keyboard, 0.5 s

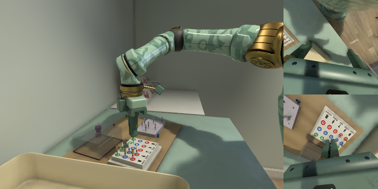R -28 243 499, 1 100 1, 40 0 -92, 4. L 273 16 189, 0 100 0, 40 0 -92, 110. Base. Camera 335, 0 24 97, 100 0 0

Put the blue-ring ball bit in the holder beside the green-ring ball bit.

R> f3 x4
